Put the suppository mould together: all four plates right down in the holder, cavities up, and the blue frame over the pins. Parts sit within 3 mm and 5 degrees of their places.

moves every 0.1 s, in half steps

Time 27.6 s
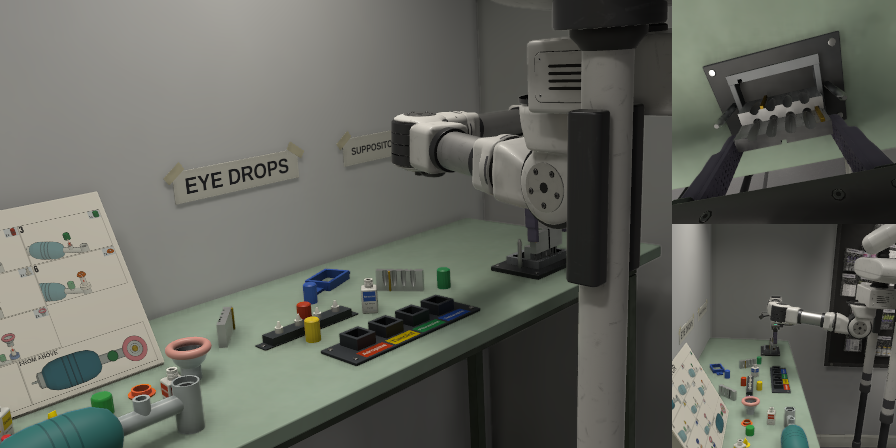C513 R600604642500600498576501566089e532544582

R500510500
R500510500
R500510500
R500510500
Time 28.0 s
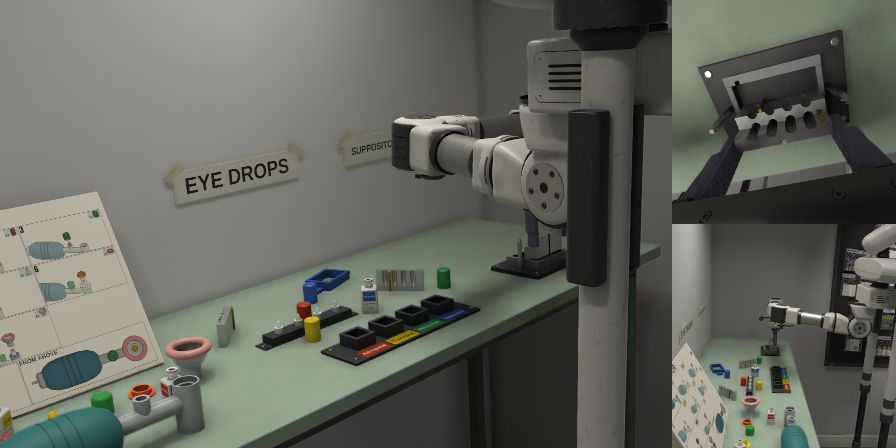C513 R600607642501600499576501566089e532545582

R500510500
R500512500
R500512500
R500510500
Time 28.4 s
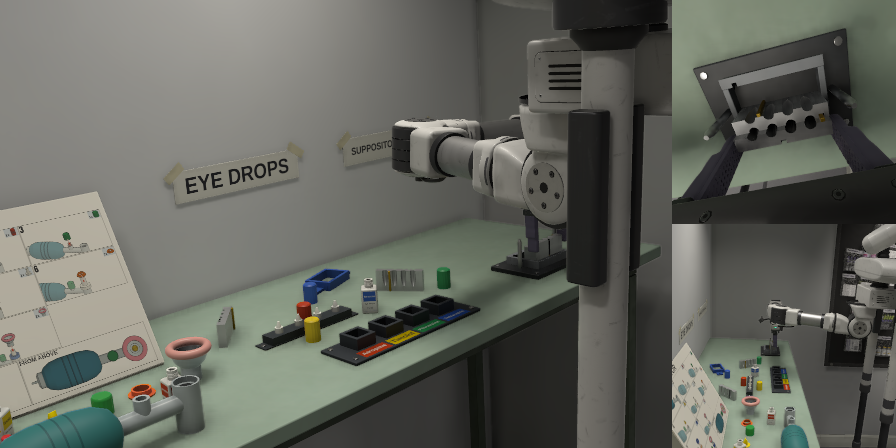C513 R600609642500600498576501566089e532546582

R500510500
R500510500
hold
hold
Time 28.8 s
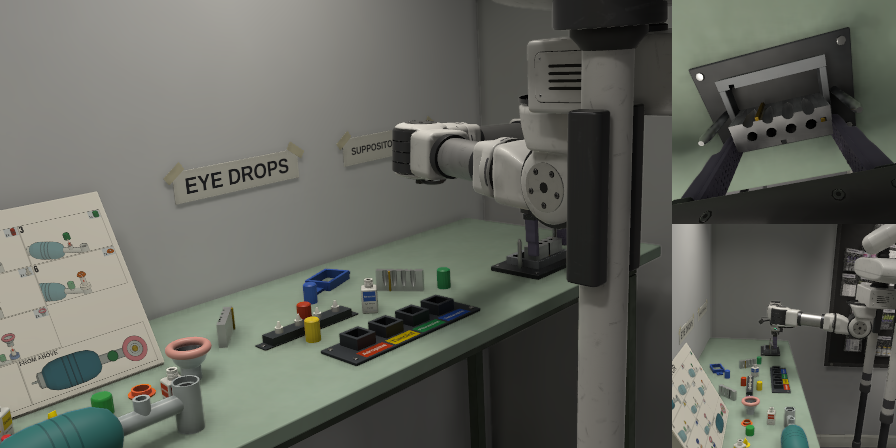C513 R600611642500600498576501566089e532547582

R500502500500500500510
R500502500498500499508
hold
hold
hold
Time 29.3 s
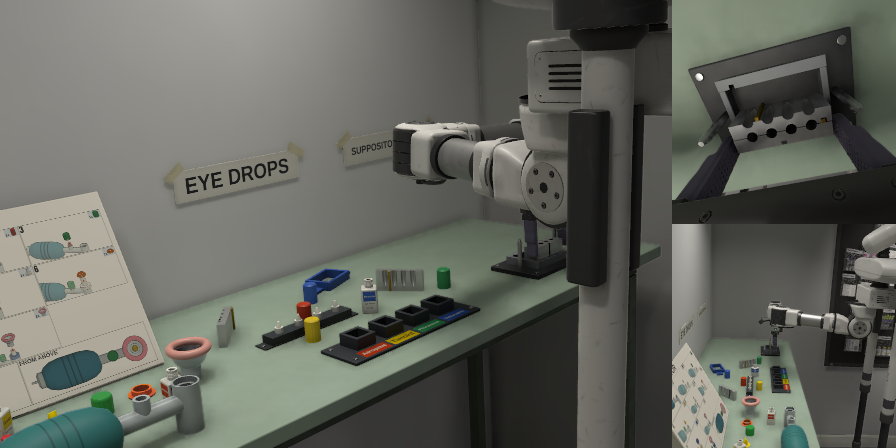C513 R600611642501600498576501565097e532548582

hold
hold
hold
R500478500
R496454499502500501503
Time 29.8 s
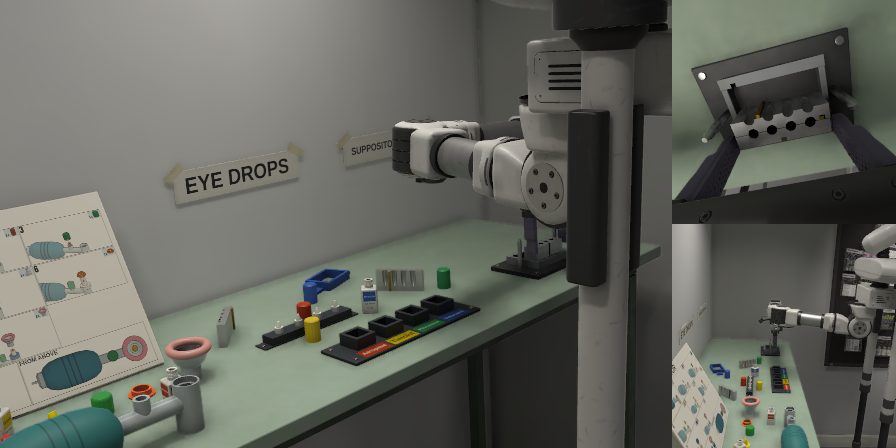C513 R600608642501600498576501566097e532547582

R476436495502502501500
R454436488500508500509
R423454482500522500500
R399478474500536500500
